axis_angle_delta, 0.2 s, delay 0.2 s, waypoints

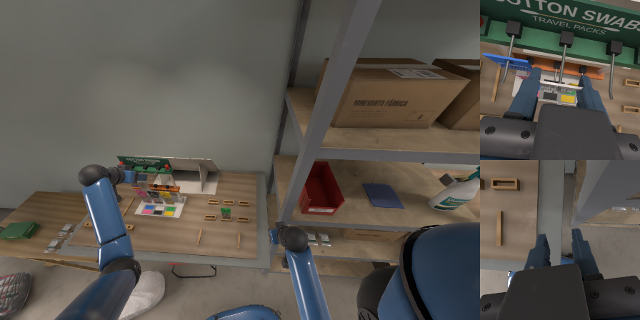R 388 -231 940, 48 -3 -88, -5 -100 1, 31. L 699 335 1085, 62 -18 -77, -28 -96 0, 49. Base. Head -12 44. Camera 111 -17 1673, 71 -14 -69, -20 -98 0

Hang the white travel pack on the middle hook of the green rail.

right position: 0.0 0.0 0.0; rotation: -0.79 0.61 0.09 0.1
left position: 2.1 -0.7 -0.6; rotation: 0.13 -0.96 0.24 0.1; gripper: 3.9
base: 0.1 0.1 0.0
